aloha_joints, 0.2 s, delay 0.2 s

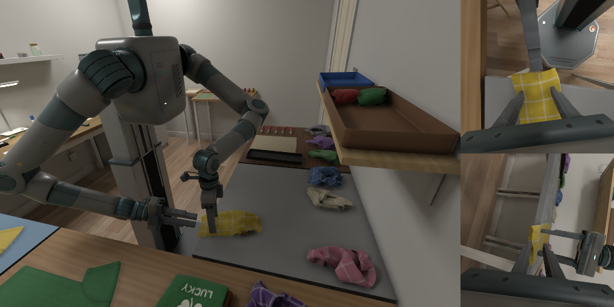R joints -53 24 -16 115 -139 -21 -125, 251 -217 773, 93 25 -26, 25 7 97, 30. L joints 61 -13 -108 92 -119 81 -53, 328 -205 774, 0 -1 -100, -26 96 0, 70. Torso joints 792. Camera 591 -769 1377, -27 85 -46, 96 28 -5
[1.068, -0.223, -1.890, 1.613, -2.076, 1.410, -0.920, 0.55, -0.929, 0.426, -0.287, 2.009, -2.425, -0.370, -2.178, 0.23, 0.792]

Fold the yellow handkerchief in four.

[1.065, -0.223, -1.891, 1.609, -2.074, 1.410, -0.923, 0.55, -0.907, 0.452, -0.296, 1.980, -2.423, -0.388, -2.154, 0.41, 0.792]
